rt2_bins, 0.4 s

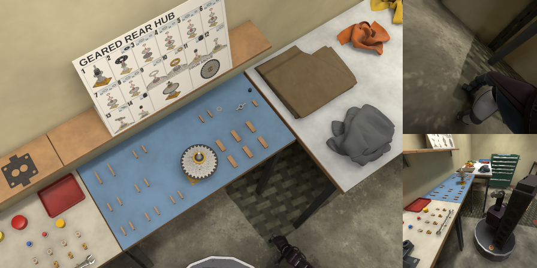R 349 -280 22, 0 1 -100, 90 43 0, 45, tips 12 11 104, 20 69 105, 6 68 105, -8 34 56, -18 33 50. Base. Camera -20 71 2256, 40 2 -92, 4 -100 -1

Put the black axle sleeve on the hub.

0 132 136 140 128 128 128 159 128 134 128 128 121 128 128 121 128 128 128 128 128 128 128 128 128 128
